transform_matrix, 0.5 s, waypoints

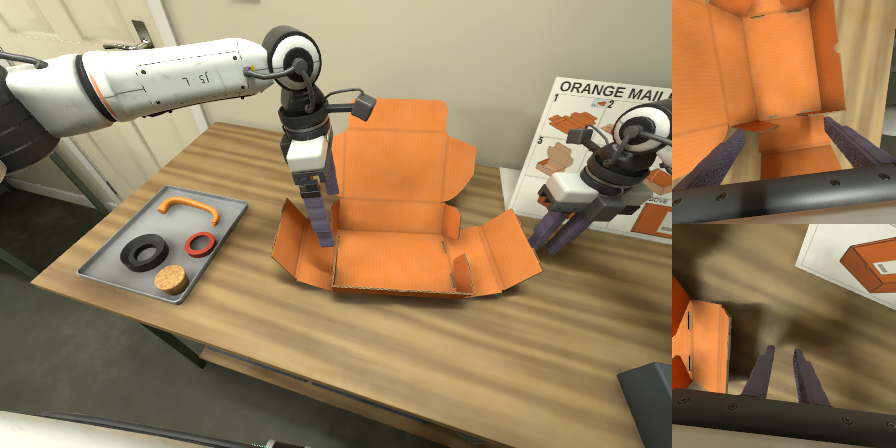R 536 -347 853, 0 0 -100, 9 -100 0, 30. L 499 76 923, -2 -17 -99, -100 -8 4, 127. Base. Head 9 49. Camera 147 12 1297, 65 10 -75, 15 -99 0
right matrix: 0.996 0.087 0.002 0.536 0.087 -0.996 -0.002 -0.347 0.001 0.002 -1.000 0.853; gripper: 0.030
left matrix: 0.089 -0.996 -0.022 0.499 -0.982 -0.084 -0.171 0.076 0.168 0.036 -0.985 0.923; gripper: 0.127
base: 0.000 0.000 0.000
head: 0.149 0.851

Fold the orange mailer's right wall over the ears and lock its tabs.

right matrix: 0.996 0.086 0.002 0.536 0.086 -0.996 -0.002 -0.348 0.001 0.002 -1.000 0.854
left matrix: 0.091 -0.996 -0.013 0.494 -0.981 -0.088 -0.175 0.070 0.173 0.028 -0.984 0.894
head: 0.148 0.850
